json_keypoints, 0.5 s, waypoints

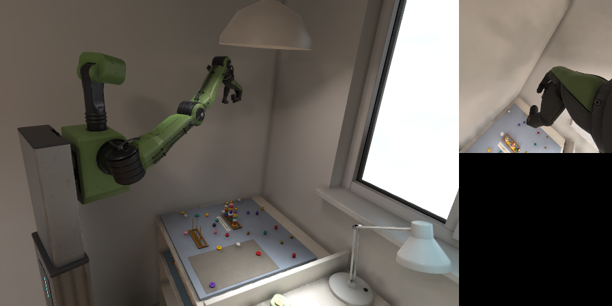R 696 16 1394, 3 13 -99, 100 0 3, 20, tips 16 23 106, 17 71 108, 6 44 74, -10 40 66. Base. Camera -273 -957 1624, 67 66 -33, 72 -69 7
{"arm": {"points": [692.3, 1.3, 1512.8, 675.7, 16.5, 1393.3, 715.5, 16.4, 1394.4], "thumb": [16.3, 22.6, 106.4], "index": [16.9, 71.2, 107.9], "middle": [6.0, 43.7, 74.3], "ring": [-10.0, 40.2, 66.0]}, "base": [0.0, 0.0, 0.000]}

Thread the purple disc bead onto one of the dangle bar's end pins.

{"arm": {"points": [741.1, -91.0, 1429.4, 732.2, -60.5, 1312.0, 771.3, -67.3, 1313.9], "thumb": [16.2, 22.4, 106.4], "index": [17.0, 70.8, 107.2], "middle": [6.0, 43.7, 74.4], "ring": [-10.0, 40.2, 66.1]}}
